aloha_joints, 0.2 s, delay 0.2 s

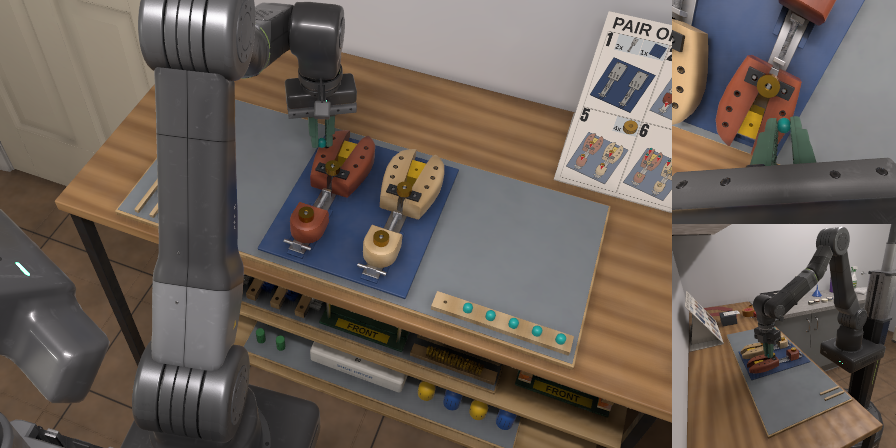R joints -7 37 81 0 62 162, 579 -4 102, 0 0 -100, -41 91 0, 14. Torso joints 453. Base. Camera -282 -285 993, 60 18 -78, 28 -96 0
[-0.118, 0.641, 1.412, 0.001, 1.084, 2.835, 0.12, 0.453, 0.000, 0.000, 0.000]

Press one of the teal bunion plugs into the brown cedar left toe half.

[-0.115, 0.647, 1.418, 0.001, 1.073, 2.832, 0.00, 0.453, 0.000, 0.000, 0.000]
